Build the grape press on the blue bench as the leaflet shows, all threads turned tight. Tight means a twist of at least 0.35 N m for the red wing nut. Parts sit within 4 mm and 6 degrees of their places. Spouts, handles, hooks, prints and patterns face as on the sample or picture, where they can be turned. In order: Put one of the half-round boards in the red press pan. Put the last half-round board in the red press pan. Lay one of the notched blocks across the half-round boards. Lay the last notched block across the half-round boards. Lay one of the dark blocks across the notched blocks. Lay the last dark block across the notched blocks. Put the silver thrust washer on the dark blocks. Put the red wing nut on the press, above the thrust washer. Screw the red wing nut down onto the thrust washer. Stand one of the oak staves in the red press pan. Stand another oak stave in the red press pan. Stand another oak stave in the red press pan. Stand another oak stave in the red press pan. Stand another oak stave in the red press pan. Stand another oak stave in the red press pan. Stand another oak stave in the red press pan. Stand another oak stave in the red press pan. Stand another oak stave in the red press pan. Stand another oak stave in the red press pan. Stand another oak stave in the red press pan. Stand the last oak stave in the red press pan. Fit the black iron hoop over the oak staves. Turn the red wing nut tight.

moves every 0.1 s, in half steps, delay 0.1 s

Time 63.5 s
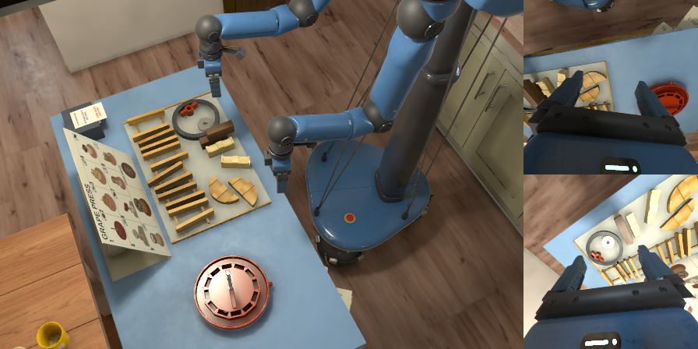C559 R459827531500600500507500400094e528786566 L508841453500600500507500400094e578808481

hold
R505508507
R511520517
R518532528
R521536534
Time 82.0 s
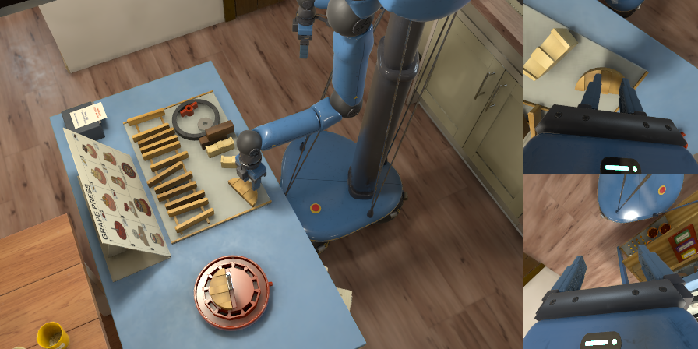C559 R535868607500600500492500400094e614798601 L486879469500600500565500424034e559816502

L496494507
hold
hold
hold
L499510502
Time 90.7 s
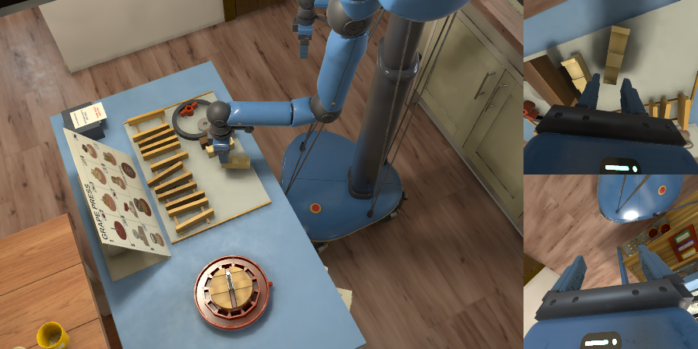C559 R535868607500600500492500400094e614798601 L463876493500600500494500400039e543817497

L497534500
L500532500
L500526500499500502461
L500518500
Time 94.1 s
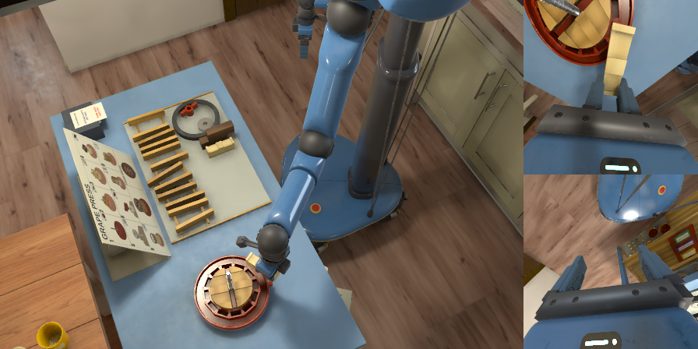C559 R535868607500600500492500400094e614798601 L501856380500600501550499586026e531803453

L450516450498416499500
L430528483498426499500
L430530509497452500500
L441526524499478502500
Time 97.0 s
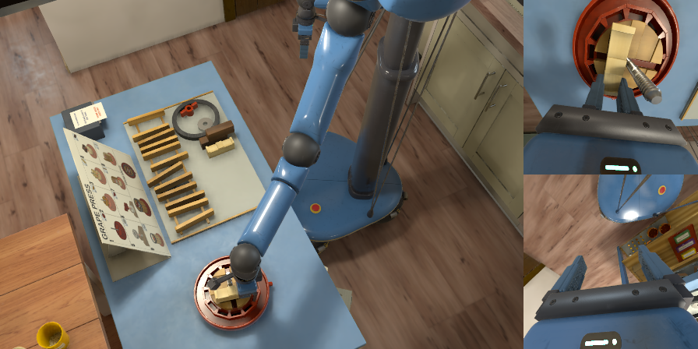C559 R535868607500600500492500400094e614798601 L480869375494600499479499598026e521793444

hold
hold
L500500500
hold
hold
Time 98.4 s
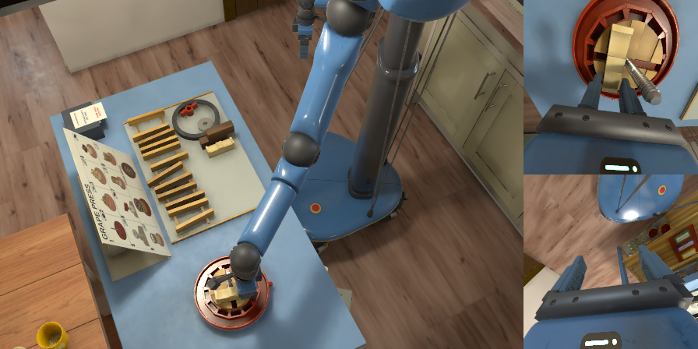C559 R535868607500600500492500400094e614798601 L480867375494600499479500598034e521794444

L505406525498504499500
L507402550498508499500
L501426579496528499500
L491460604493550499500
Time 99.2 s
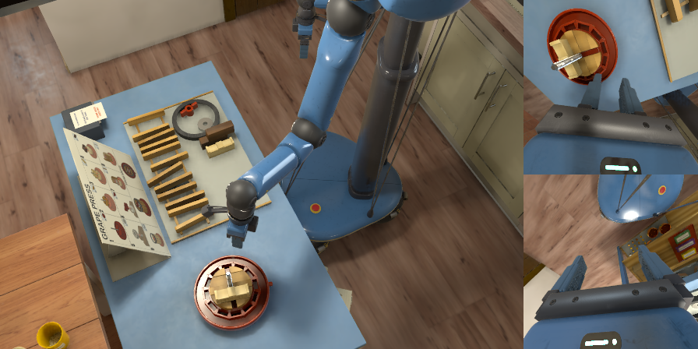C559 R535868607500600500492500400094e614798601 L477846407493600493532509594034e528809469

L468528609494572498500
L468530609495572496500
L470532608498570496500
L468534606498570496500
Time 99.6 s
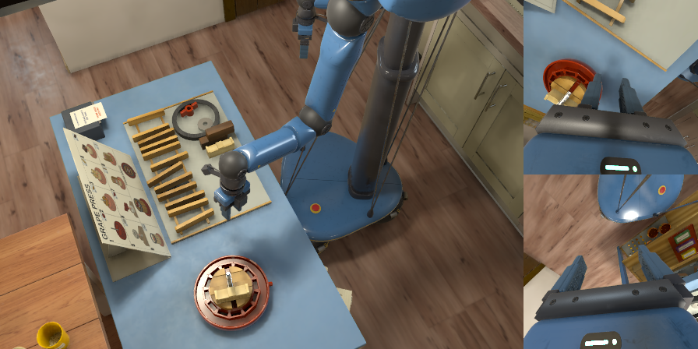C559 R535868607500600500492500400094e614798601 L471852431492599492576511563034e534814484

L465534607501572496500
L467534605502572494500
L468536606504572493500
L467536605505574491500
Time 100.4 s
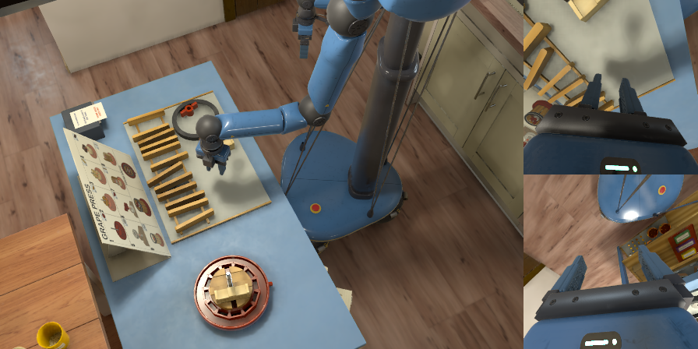C559 R535868607500600500492500400094e614798601 L457867477502600503591500458034e534815494

L471528588512572489500
L476522579512568489500
L481516563511556491500
L487510547509542492500
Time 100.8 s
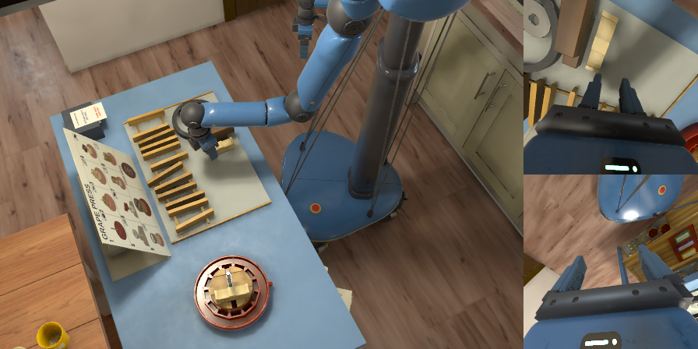C559 R535868607500600500492500400094e614798601 L451873496514599507556498417034e524813496

L491506532507526495500
L495502522504512498500
L497500513503504500500
L499500507
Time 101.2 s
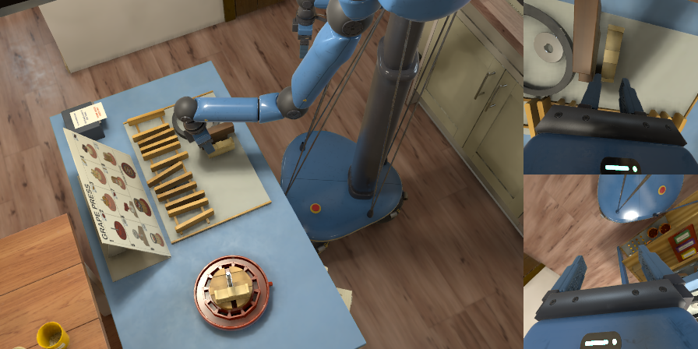C559 R535868607500600500492500400094e614798601 L449875503518598508541500409034e519811498

hold
hold
hold
L500506500
L500514500
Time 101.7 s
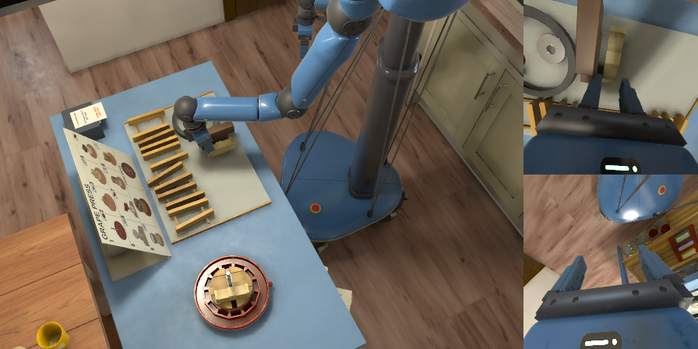C559 R535868607500600500492500400094e614798601 L449875503518598508541500409034e518811498

L500526500
L500534500
L499532502
L500526500499502502466
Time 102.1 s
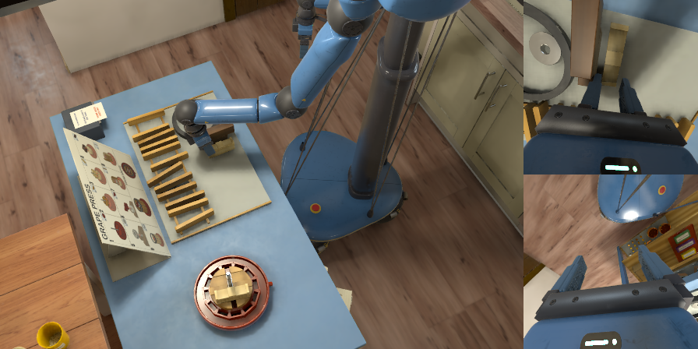C559 R535868607500600500492500400094e614798601 L449880503518598508541500409034e518811498

L500518500
L500510500500500500500
hold
hold
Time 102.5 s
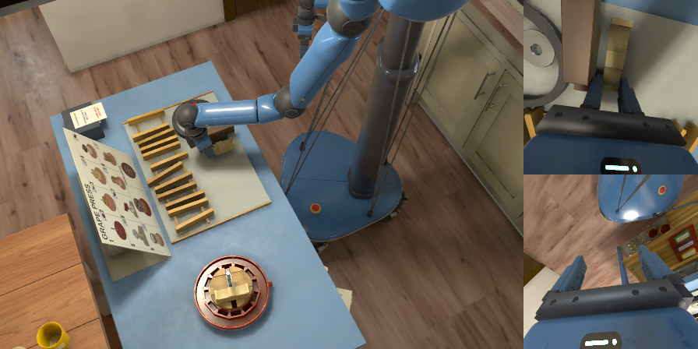C559 R535868607500600500492500400094e614798601 L449884503518598508540500409027e517811498

hold
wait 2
L500496500
L501490496500498500500
L505478481497484500500
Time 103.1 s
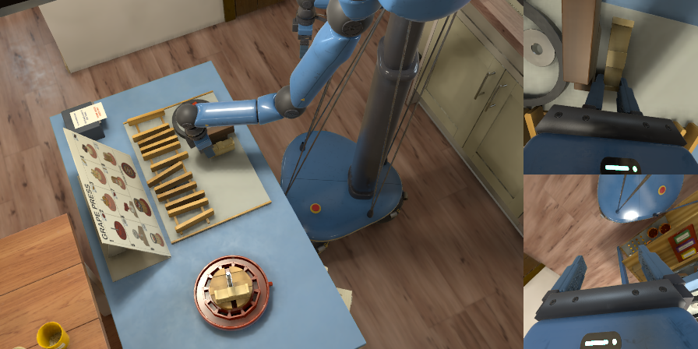C559 R535868607500600500492500400094e614798601 L449884503518598508541500409026e517811498

L512470461493468502500
L521468431490448502500
L528468411487432503500
L531472401486426504500
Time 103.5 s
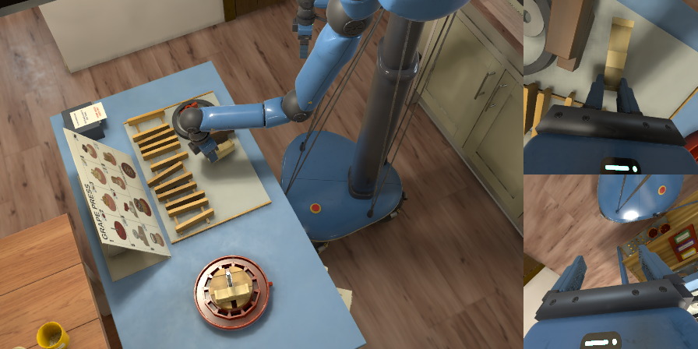C559 R535868607500600500492500400094e614798601 L452878492514599507566496425026e522813496

L532478396488426505500
L532480394491426505500
L530480392491428505500
L532482391492428504500
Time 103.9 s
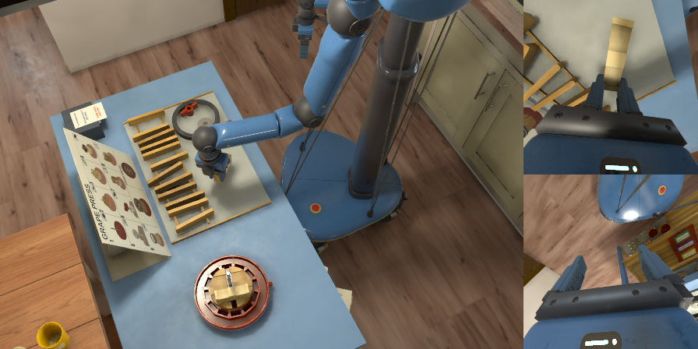C559 R535868607500600500492500400094e614798601 L459872469506600505596495473026e531815492

L532482391493428505500
L532482391495430506500
L532484391496430507500
L530484389496428507500
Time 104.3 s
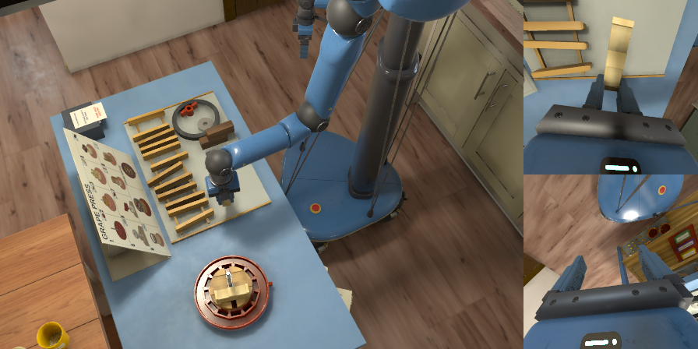C559 R535868607500600500492500400094e614798601 L466869445500600503596499527026e533815488

L530486389496426507500
L529486391499426507500
L528486393502426510500
L528488395502426510500
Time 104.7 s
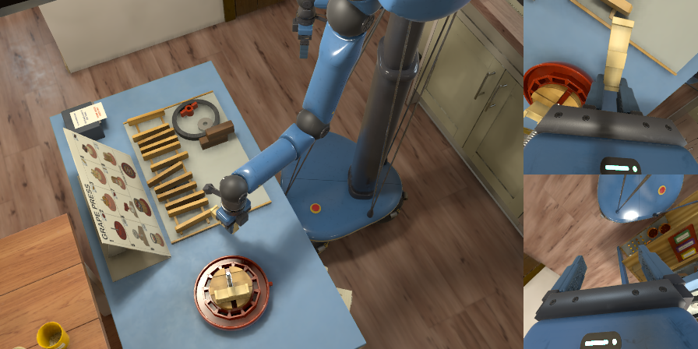C559 R535868607500600500492500400094e614798601 L473866421493600500566505575026e532813480

L525490398504424511500
L522490409505428509500
L518492419505432509500
L511496437505442509500
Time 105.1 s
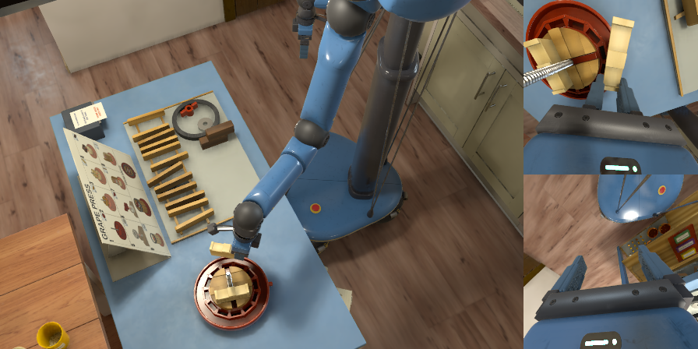C559 R535868607500600500492500400094e614798601 L478864400486599498516504599026e530810469

L506498453504452508500
L502502470503466505500
L498504480505476504500
L496504489
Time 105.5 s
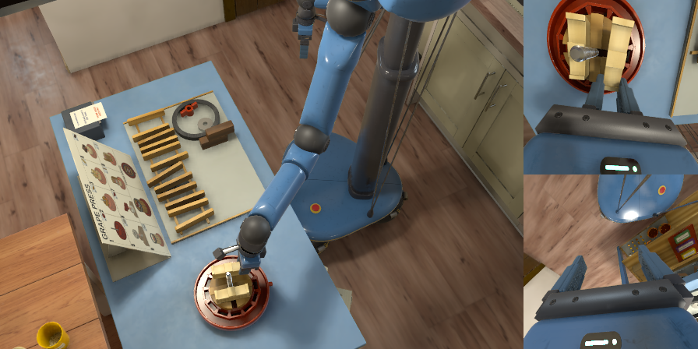C559 R535868607500600500492500400094e614798601 L479864390481598496483500599026e530807462

L495502496499496502500
hold
hold
hold
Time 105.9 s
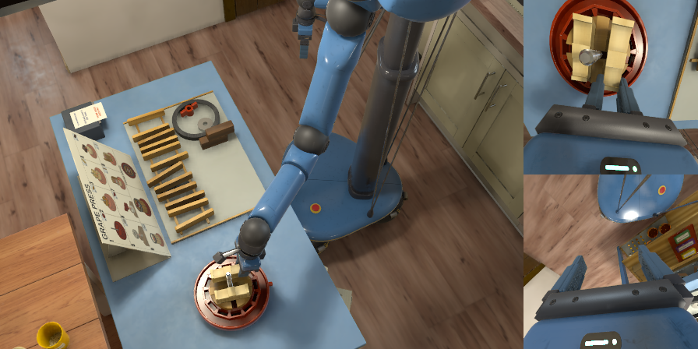C559 R535868607500600500492500400094e614798601 L479865389481598496479500598026e529807461

hold
L501506498
L500512497
L501518496
L501522496
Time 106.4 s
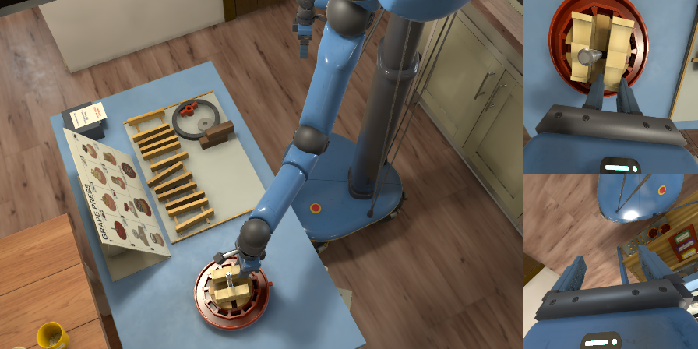C559 R535868607500600500492500400094e614798601 L479866389481598496479500598026e529807461

L500518497
L501512498
hold
L500500500
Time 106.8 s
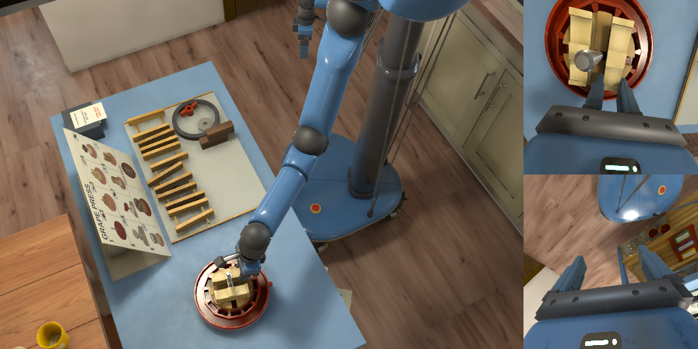C559 R535868607500600500492500400094e614798601 L479870388481598496479500598026e529806460

hold
hold
L500500500500500500510
L500500500500500500508
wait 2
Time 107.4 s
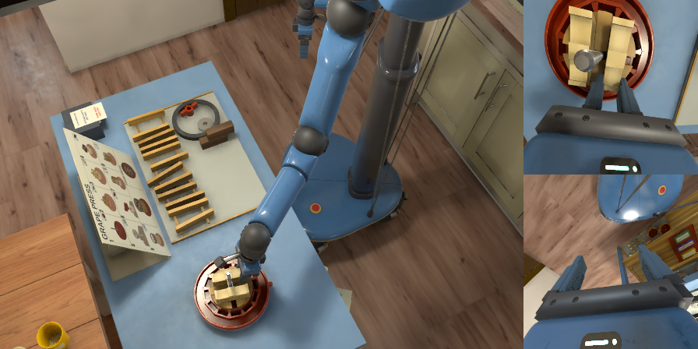C559 R535868607500600500492500400094e614798601 L479870388481598496479500598033e529806460

L500498500
L500492500
L500480500
L497452500500502500500
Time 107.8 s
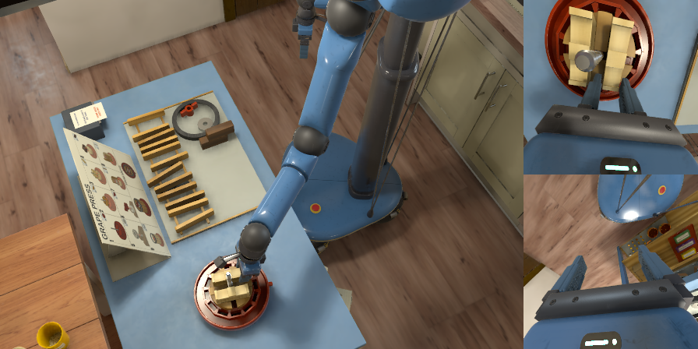C559 R535868607500600500492500400094e614798601 L479870388481598496479500598034e529806460

L495428506498510499505
L487420531495534496500
L481428563491560492500
L478452591489572491500
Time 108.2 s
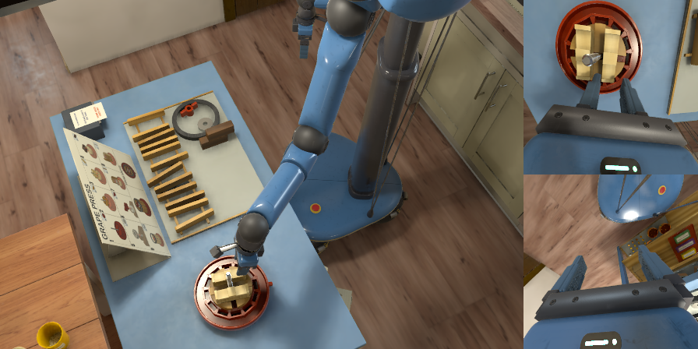C559 R535868607500600500492500400094e614798601 L477856391481598496491502600039e529807462

L478478610488576493500
L483496619491576492500
L485504623491572492500
L484510625492570494500
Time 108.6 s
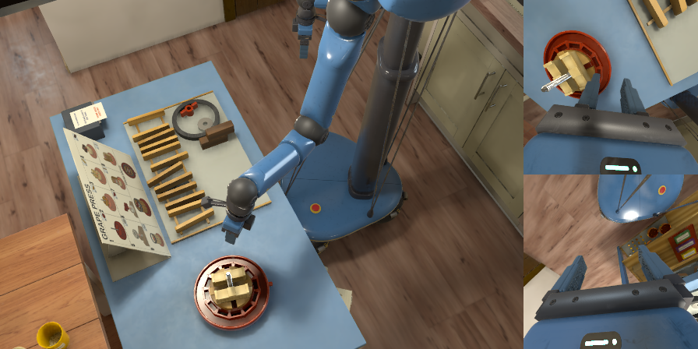C559 R535868607500600500492500400094e614798601 L473849413485599496545510589039e531812475

L487512625495568493500
L487514627495568493500
L487516627494566495500
L488518626495566493500
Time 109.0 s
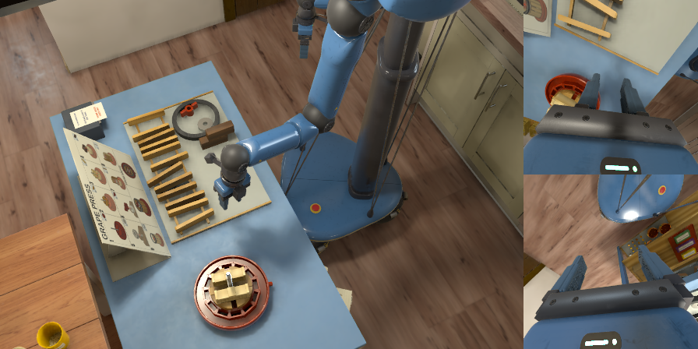C559 R535868607500600500492500400094e614798601 L470852440489599497583511554039e538815488

L490518627497566495500
L490518627497566495500
L490520627497568495500
L488520626498568496500
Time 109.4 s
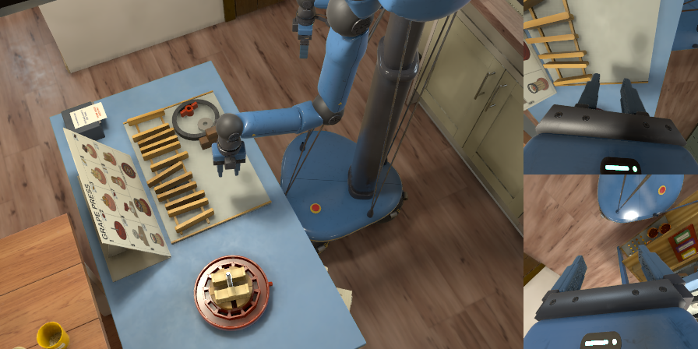C559 R535868607500600500492500400094e614798601 L468855468492600498599508508039e545817496

L490520624500568494500
L491522623500572494500
L492522621500572494500
L493520611500570494500
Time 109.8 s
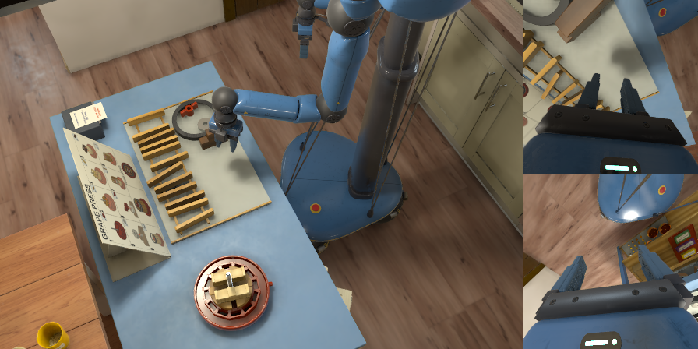C559 R535868607500600500492500400094e614798601 L466859495495600499590504456039e547817498

L494518597501568496500
L497516576501558496500
L498514556503546497500
L500510537503534497500
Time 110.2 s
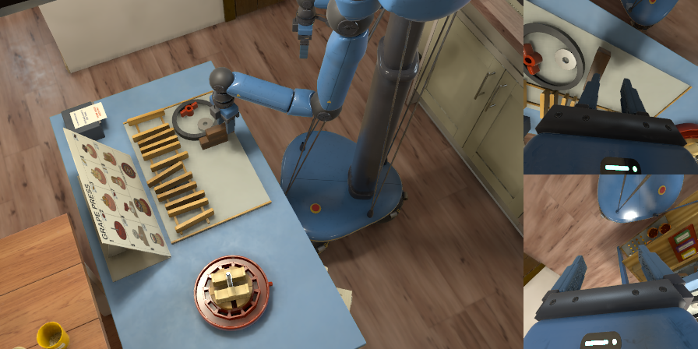C559 R535868607500600500492500400094e614798601 L465863516499600499559500419039e543817499

L501508524501526498500
L500506513500516500500
L499504507
hold
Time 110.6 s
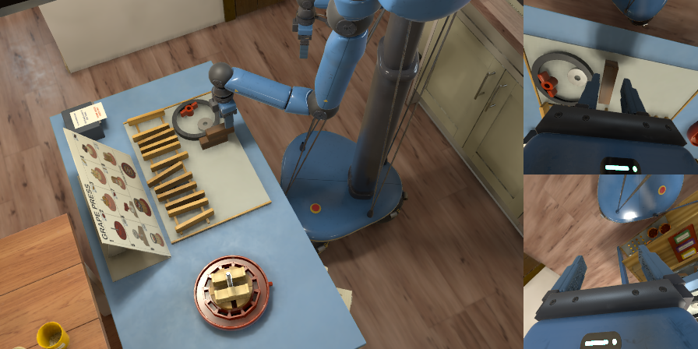C559 R535868607500600500492500400094e614798601 L465865521500600500541500409039e541816500

L502500501
hold
hold
L500506500
L500516500
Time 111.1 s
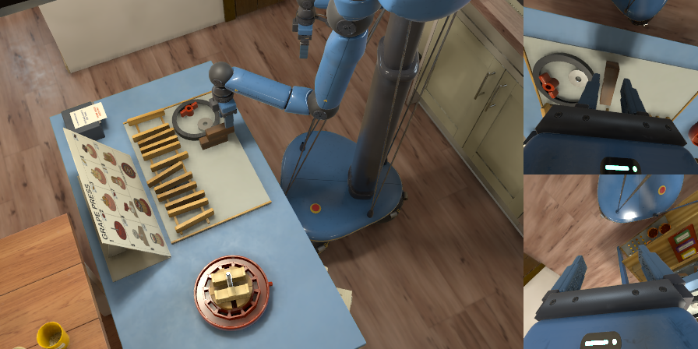C559 R535868607500600500492500400094e614798601 L465865522500600500541500409039e541816500

L500528500
L498534499
L500532500
L500526500500500500461
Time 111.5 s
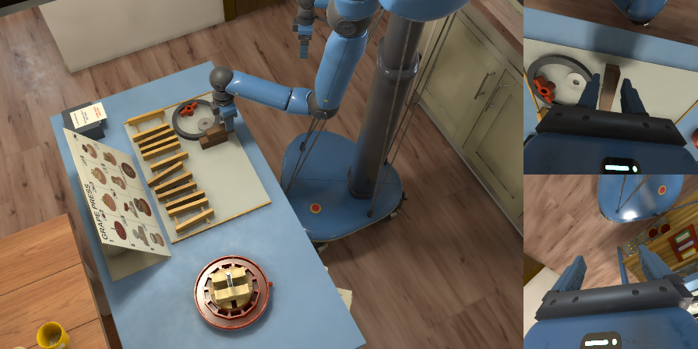C559 R535868607500600500492500400094e614798601 L465871522500600500541500409039e542816500

L500516500
L500510500
hold
hold
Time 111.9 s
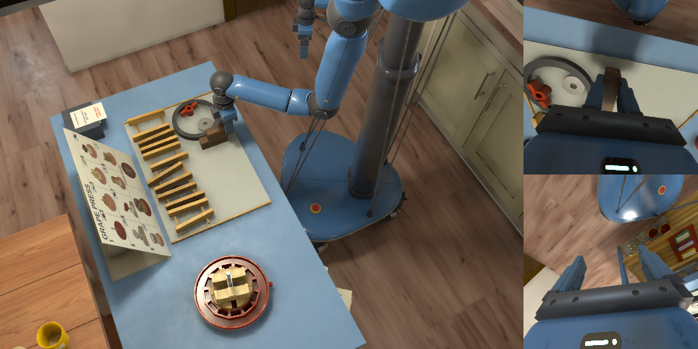C559 R535868607500600500492500400094e614798601 L465875522500600500541500409026e542816500

hold
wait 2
L500498500
L500492494
L498480477500494500500
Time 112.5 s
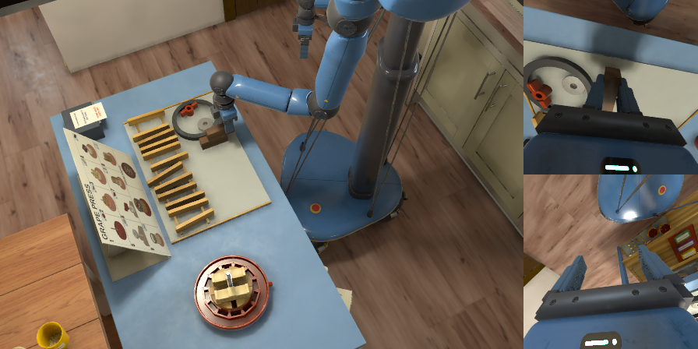C559 R535868607500600500492500400094e614798601 L465875522500600500541500409026e542816500

L497470453500486500500
L497468419500474500500
L495468388500466500500
L495474373500462500500
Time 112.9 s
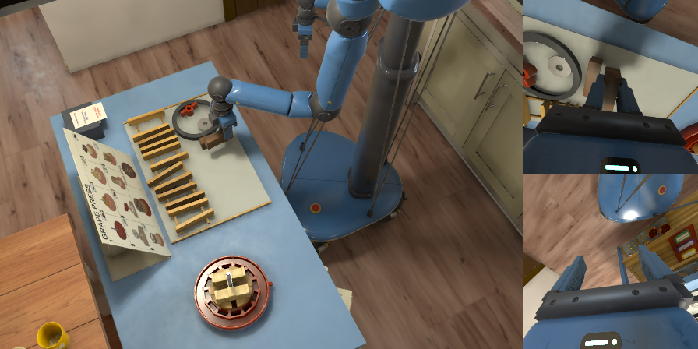C559 R535868607500600500492500400094e614798601 L464869508500600500554500416026e543817499

L494478370498464499500
L494480370498466499500
L493482371497466500500
L494484370497466500500
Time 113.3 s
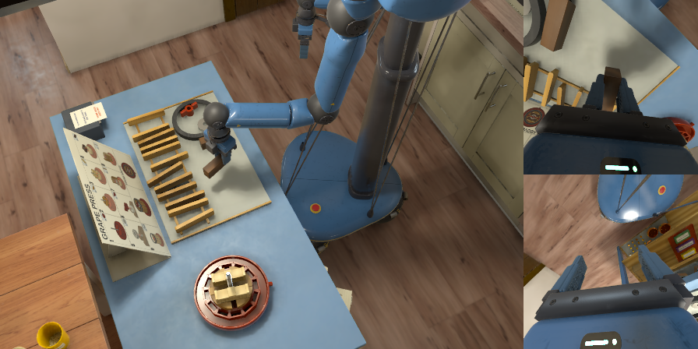C559 R535868607500600500492500400094e614798601 L463864480500600501574501433026e541816496

L494484367497466500500
L494484367498466499500
L494484367498466499500
L493486369497466500500
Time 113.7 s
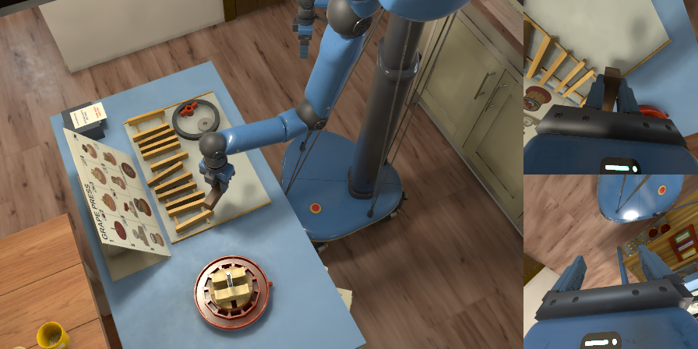C559 R535868607500600500492500400094e614798601 L461861452500600501589500454026e532815489

L493486369497466500500
L496486368500466500500
L496486368500466500500
L496488368497464500500
